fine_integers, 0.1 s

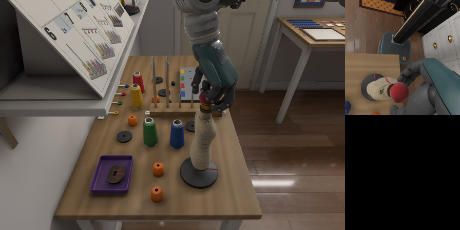R 468 -294 295, 29 -14 -95, -85 42 -32, 45, tips 15 17 124, 24 77 125, 6 77 126, -10 41 65, -22 39 59. Base. Camera 475 139 591, 13 -76 -63, -99 -16 -1
46806,-29420,29528,-15506,24998,-4155,4488,1516,1694,12422,2409,7676,12534,601,7689,12576,-986,4141,6466,-2163,3944,5898,0,0,0

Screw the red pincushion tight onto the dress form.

46668,-29300,29563,-21059,19909,-3240,4517,1443,1703,12423,2407,7664,12563,598,7696,12572,-986,4087,6494,-2137,3946,5887,-14,-14,2
